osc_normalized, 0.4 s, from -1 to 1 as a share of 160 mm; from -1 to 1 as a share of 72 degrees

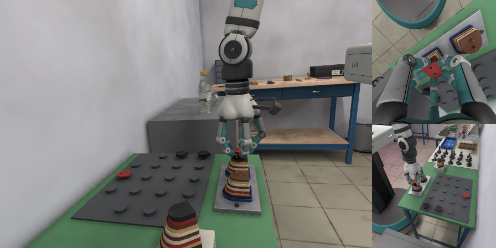R 413 -59 79, 0 0 -100, 100 2 0, 35, tips 0 -26 147, 23 -8 146, 15 20 146, -15 21 146, -25 -8 146. Base. Camera 417 496 303, 23 -94 -26, -97 -21 -9

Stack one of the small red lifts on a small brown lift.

[-0.004, 0.002, -0.019, 0.000, 0.000, 0.000, 0.75, 0.000, 0.000, 0.000, 0.000, 0.000, 0.000, 0.000, 0.000, 0.000, 0.000, 0.000, 0.000, 0.000, 0.000, 0.000, 0.000, 0.000, 0.000]
